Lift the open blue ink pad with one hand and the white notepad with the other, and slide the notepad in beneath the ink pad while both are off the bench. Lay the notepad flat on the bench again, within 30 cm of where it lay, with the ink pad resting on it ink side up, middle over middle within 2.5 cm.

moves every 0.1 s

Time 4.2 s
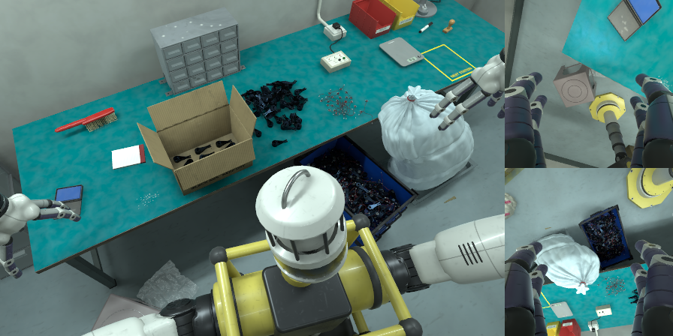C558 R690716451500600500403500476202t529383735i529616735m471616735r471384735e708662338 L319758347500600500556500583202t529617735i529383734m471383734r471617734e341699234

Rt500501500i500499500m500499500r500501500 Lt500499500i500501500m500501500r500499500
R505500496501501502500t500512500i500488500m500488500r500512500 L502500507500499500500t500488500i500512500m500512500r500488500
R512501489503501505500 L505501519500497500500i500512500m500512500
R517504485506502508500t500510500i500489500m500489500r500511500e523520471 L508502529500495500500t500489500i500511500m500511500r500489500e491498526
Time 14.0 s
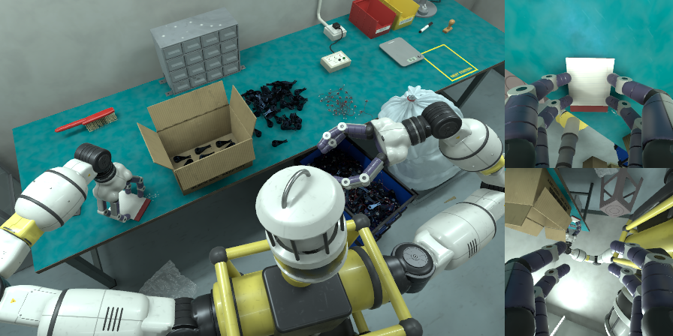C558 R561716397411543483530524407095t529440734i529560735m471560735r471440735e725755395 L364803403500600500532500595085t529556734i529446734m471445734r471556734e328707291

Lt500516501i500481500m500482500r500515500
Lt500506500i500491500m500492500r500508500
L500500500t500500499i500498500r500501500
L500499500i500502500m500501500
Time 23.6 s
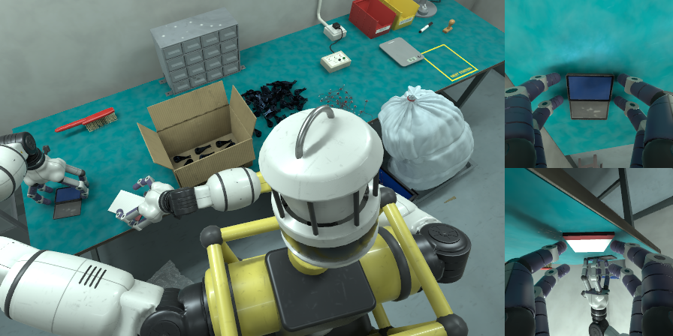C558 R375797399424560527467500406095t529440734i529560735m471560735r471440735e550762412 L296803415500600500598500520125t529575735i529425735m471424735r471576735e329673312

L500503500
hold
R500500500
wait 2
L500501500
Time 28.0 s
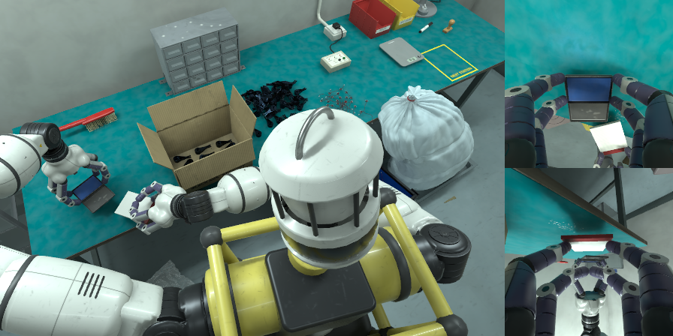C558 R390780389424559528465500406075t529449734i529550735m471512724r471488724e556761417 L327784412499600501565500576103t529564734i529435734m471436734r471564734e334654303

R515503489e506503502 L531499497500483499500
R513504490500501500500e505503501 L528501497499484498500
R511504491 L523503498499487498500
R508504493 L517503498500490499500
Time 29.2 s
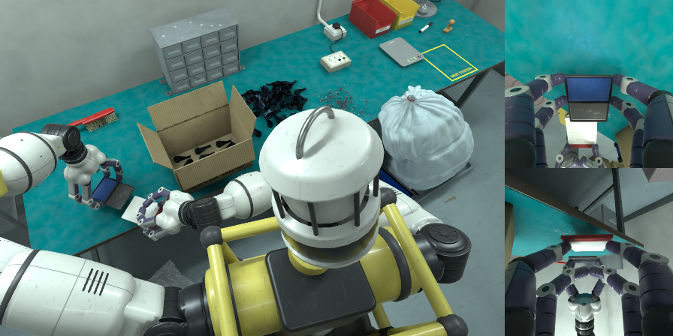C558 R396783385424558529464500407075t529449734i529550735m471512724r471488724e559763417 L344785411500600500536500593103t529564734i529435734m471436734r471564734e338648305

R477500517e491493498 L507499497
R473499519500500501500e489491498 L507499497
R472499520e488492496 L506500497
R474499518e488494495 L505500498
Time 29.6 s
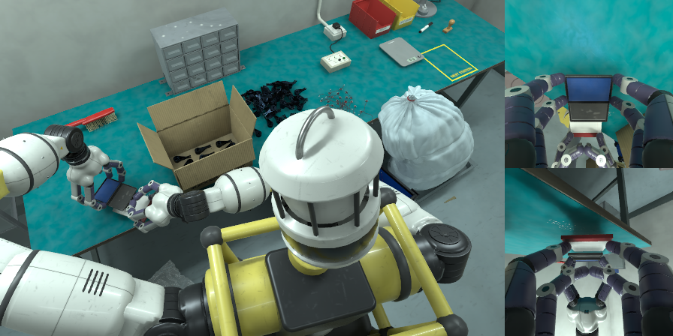C558 R385783393424558529464500407075t529449734i529550735m471512724r471488724e553760416 L347785409500600500536500593103t529564734i529435734m471436734r471564734e338647304

R476499516e489495495 L503500500
R481500513e491496496 L501502500
R486499508e494497497 L500503500
R492499505501500502500 L500504500
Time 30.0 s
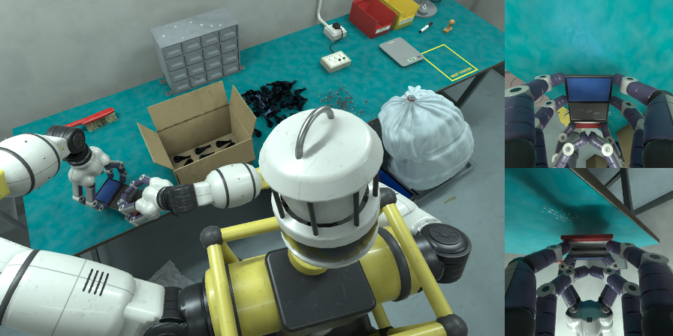C558 R376783398424558529464500407075t529449734i529550735m471512724r471488724e548757414 L348786409500600500536500593103t529564734i529435734m471436734r471564734e338647305

R496499502501500503500 L500504500
R499503501 L500506500
R500507500501500502500 L500510499
R500512500 L501514499
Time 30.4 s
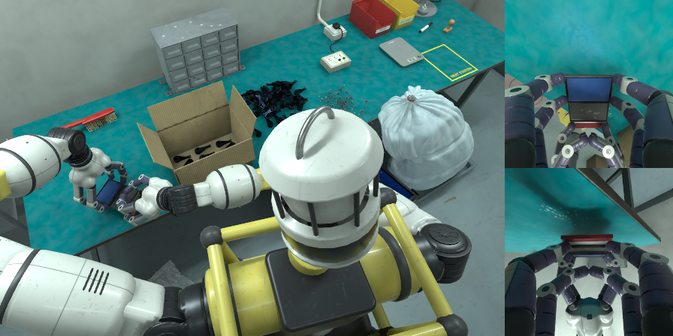C558 R375783399423556529465500406075t529449734i529550735m471512724r471488724e549758413 L348788409500600500536500593103t529564734i529435734m471436734r471564734e338648306

R499517500 L501517500
R499518501 L500517500
R500517500e502507498 L500517500
R500514500e502505499 L501514499
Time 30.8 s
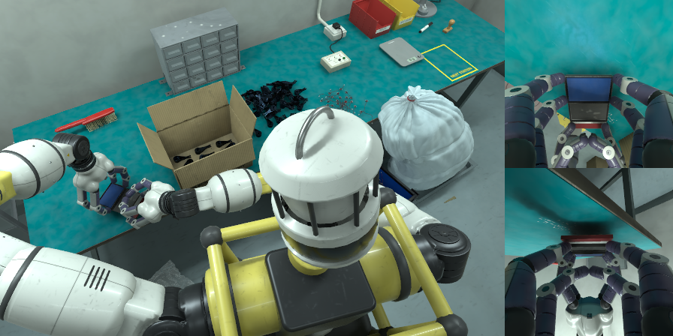C558 R375791399422556530465500406075t529449734i529550735m471512724r471488724e550762412 L347796409500600500536500593103t529564734i529435734m471436734r471564734e337651309

R500513500e501505498 L501512500
R500511500500501499500 L501511500
R499508501499501498500 L500508500
R499506500499500497500 L500505499
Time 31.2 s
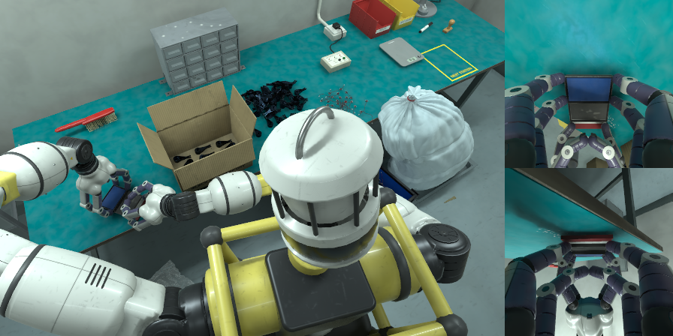C558 R375796399423557530464500407075t529449734i529550735m471512724r471488724e550764411 L347801409500600500536500593103t529564734i529435734m471436734r471564734e337653311

R499504500 L501503499
R499503500500500498500
hold
hold
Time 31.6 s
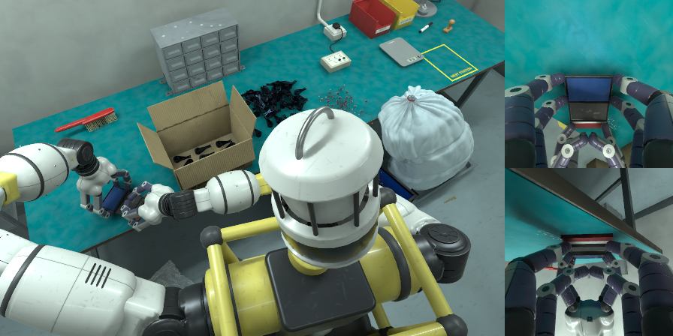C558 R374797399425559529465500406075t529449734i529550735m471512724r471488724e549763411 L348802409500600501536499593103t529564734i529435734m471436734r471564734e337653311

R500500501500501500500
Rt500525493i500463488m500505502r500495502 L500500500
Rt500508498i500485496m500526508r500475508
Rt500490500i500508500m500547510r500454510
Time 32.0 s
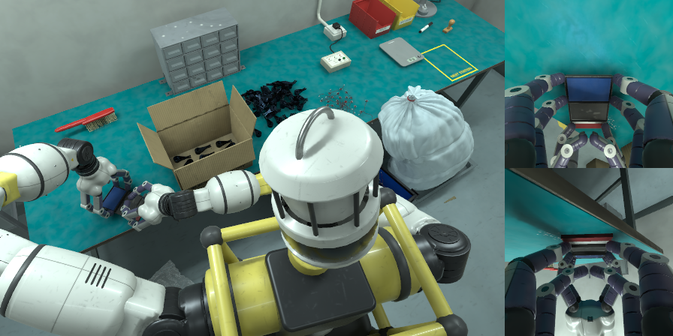C558 R375797399425559529464500407075t529449734i529550734m471518727r471482727e549763411 L348802409500600501536499593103t529564734i529435734m471436734r471564734e337653311

Rt500485501i500516500m500548508r500453508
Rt500483501i500520501m500532503r500468503
Rt500491500i500516500
Rt500498500i500505500
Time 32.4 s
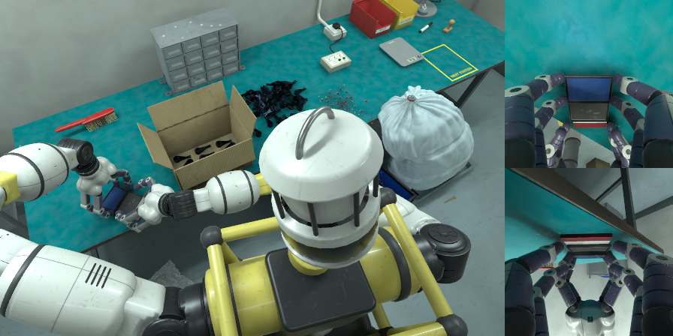C558 R374797399425559529464500407109t529433735i529567735m471565735r471436735e549763411 L348802409500600500536500593103t529564734i529435734m471436734r471564734e337653311

Ri500499500
R503497497t500501500
R508493494
R514487491 L502499499
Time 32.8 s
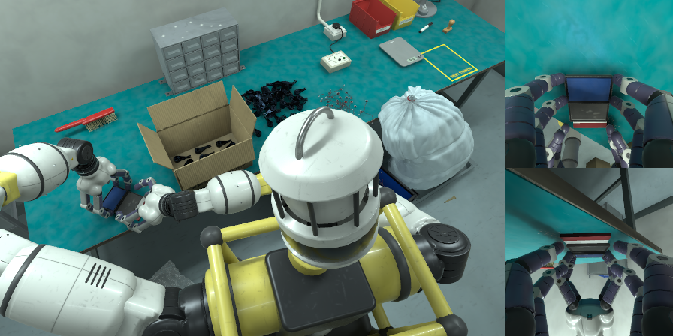C558 R376796398425559529464500407107t529434735i529567735m471566734r471435734e550763411 L348802409500600500536500593103t529564734i529435734m471436734r471564734e337653311

R519483488 L505499498
R521480485e508494509 L510499497
R522478484 L514500495
R521480486 L514500494
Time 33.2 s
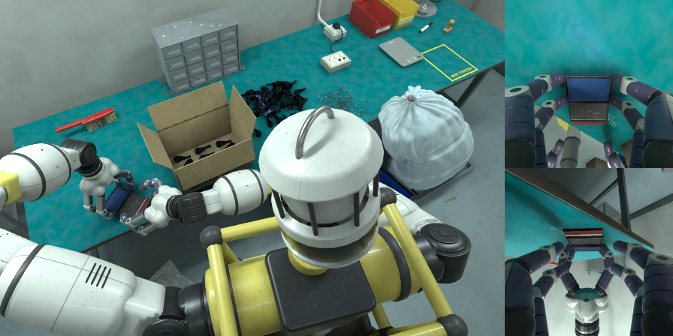C558 R385787392424558529464500407107t529434734i529566735m471566734r471435734e554762415 L352802408500600500536500593103t529564734i529435734m471436734r471564734e337651311

R518483488 L511500495
R513487490 L507501497
R508491493 L503502499t500470495i500545491m500544491r500456491
R504496497 L501502500t500486498i500522497m500521497r500478497
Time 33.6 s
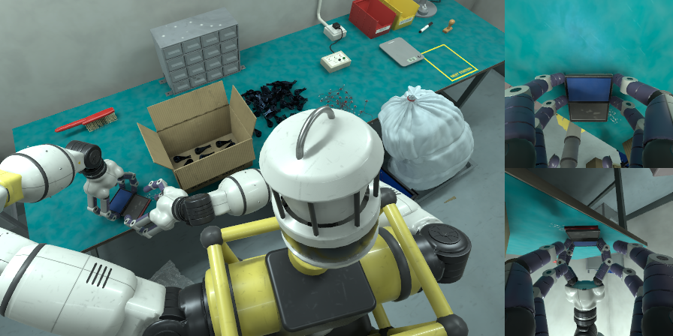C558 R392781387425559529464500407107t529434734i529566735m471566734r471435734e556761417 L355802406500600500536500593103t529564734i529435734m471436734r471564734e338650311

Lt500501500i500500501m500500501r500500501
L500501500500500500500t500502500i500498500m500498500r500502500
Lt500504500i500496500m500496500r500504500
Lt500511500i500490500m500489500r500511500
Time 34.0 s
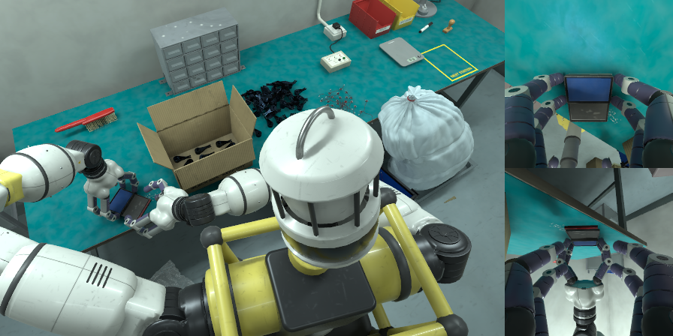C558 R392781387425559529464500407107t529434734i529566735m471566734r471435734e556761417 L355802406500600500536500593110t529568734i529432734m471432734r471568735e338650311

Lt500511500i500489500m500489500r500511500
Lt500507500i500493500m500493500r500507500
Lt500501500i500498500r500501500
L500496500i500501500
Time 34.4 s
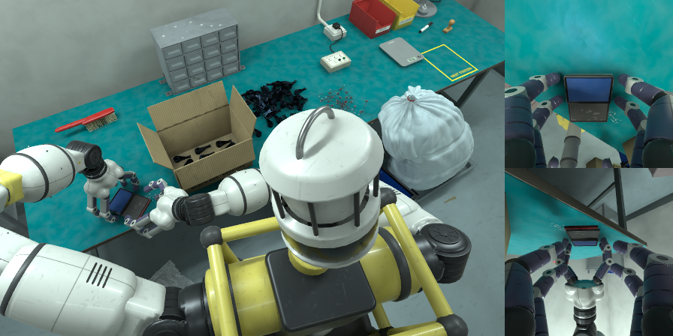C558 R392781387425559529464500407107t529434734i529566735m471566734r471435734e556761417 L355802406500600500536500593128t529576734i529423735m471424735r471577735e338650311

L500490500m500501500
L498480501
L495470502
L493464503
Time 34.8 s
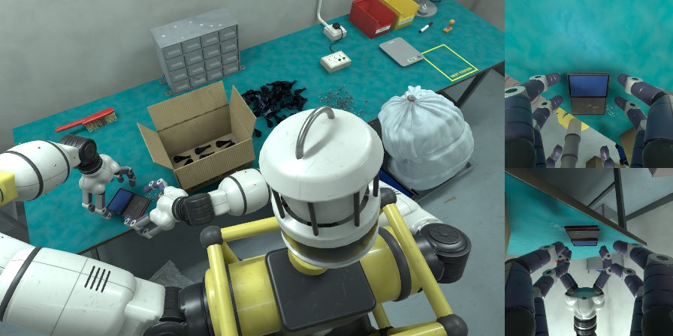C558 R392781387425559529464500407107t529434734i529566735m471566734r471435734e556761417 L354792407500600501536499593127t529576734i529424735m471424735r471576735e338648307

L492462503
L492467503
L494474503
L496484502
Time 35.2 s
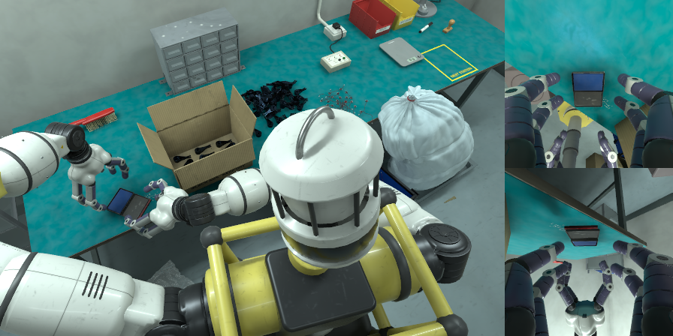C558 R392781387425559529464500407107t529434734i529566735m471566734r471435734e556761417 L351779408500600501536499593127t529576734i529424735m471424735r471576735e339644302

L498494500
hold
hold
hold
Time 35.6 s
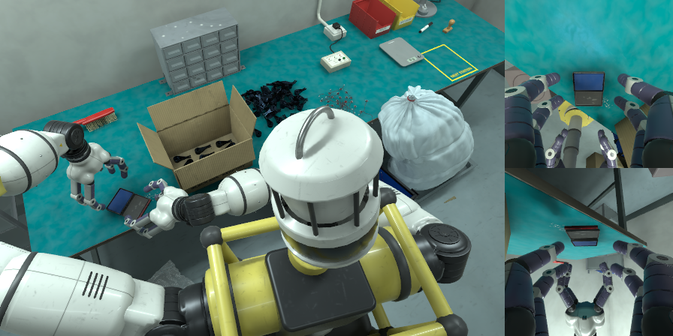C558 R392781387425559529464500407107t529434734i529566735m471566734r471435734e556761417 L350778408500600500536500593127t529576734i529424735m471424735r471576735e339643302

hold
hold
L500500500
hold
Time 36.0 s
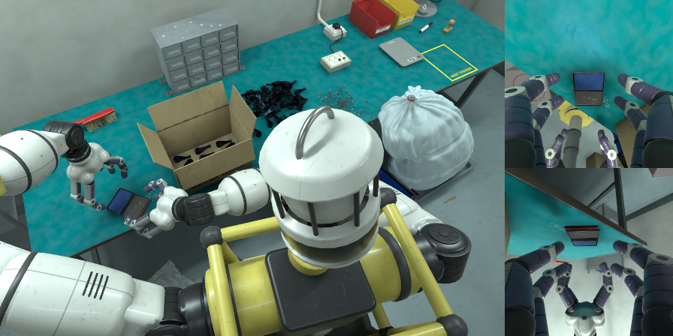C558 R392781387425559529464500407107t529434734i529566735m471566734r471435734e555761417 L350778408500600500536500593127t529576734i529424735m471424735r471576735e340643302

hold
hold
hold
hold
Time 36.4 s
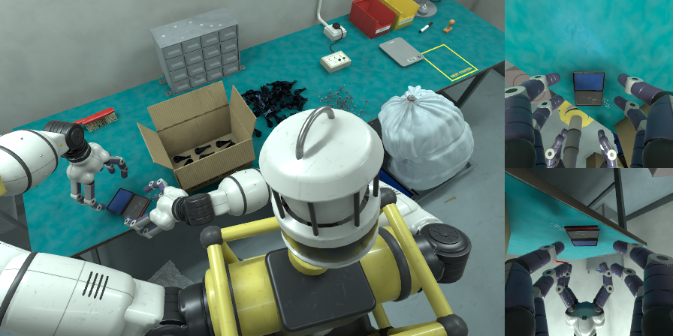C558 R392781387425559529464500407107t529434734i529566735m471566734r471435734e555761417 L350778408500600500536500593127t529576734i529424735m471424735r471576735e340643302

done
